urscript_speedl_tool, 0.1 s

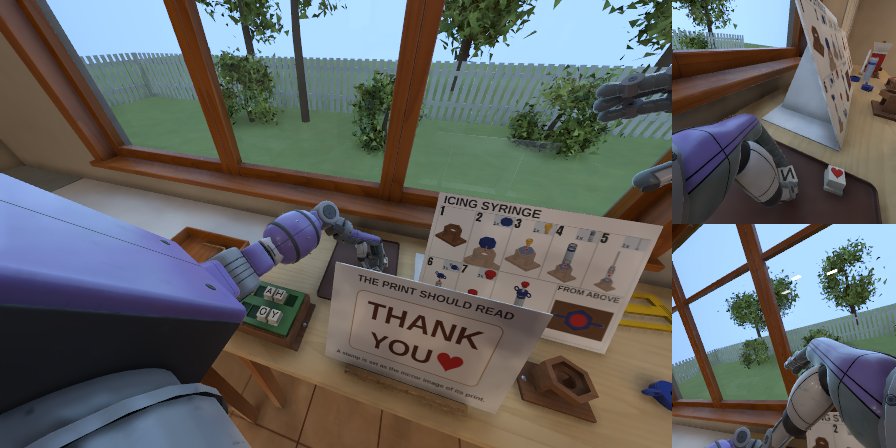R 268 67 209, -74 52 43, 29 -33 90, 96, tips 15 -12 123, 21 106 124, 4 106 125, -13 107 122. L 118 530 414, 28 79 -54, -89 0 -46, 9, tips 15 -28 124, 15 -62 125, 6 -44 73, -10 -40 64. Base. Camera 559, 0 65 76, 100 0 0

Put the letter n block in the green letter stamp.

speedl(in_tool([0.000, 0.000, 0.000, 0.00, 0.00, 0.00]), a=5) # right
rq_move(0) # right
set_thumb([0.000, 0.000, 0.000]) # right
set_index([0.000, 0.000, 0.000]) # right
set_middle([0.000, 0.000, 0.000]) # right
set_ring([0.000, 0.000, 0.000]) # right
speedl(in_tool([0.000, 0.000, 0.000, 0.00, 0.00, 0.00]), a=5) # left
rq_move(255) # left
set_thumb([0.000, 0.000, 0.000]) # left
set_index([0.000, 0.000, 0.000]) # left
set_middle([0.001, -0.001, -0.018]) # left
set_ring([0.000, -0.001, -0.018]) # left
set_base([0.000, 0.000, 0.00])
